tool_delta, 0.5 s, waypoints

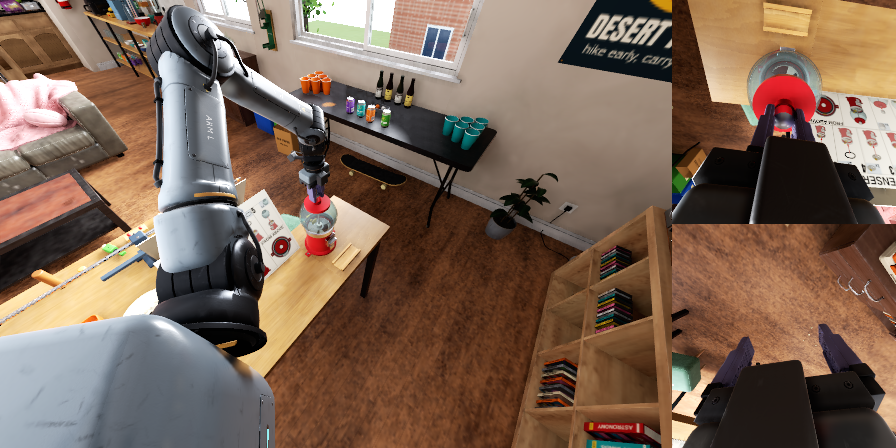R 475 738 -229, 0 100 0, 18 0 -98, 94. L -70 576 612, 0 100 0, -68 0 -74, 27. Base. Head 80 50. Camera 866, 0 77 64, 100 0 0

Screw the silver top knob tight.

R500500500 L500500500500500619492
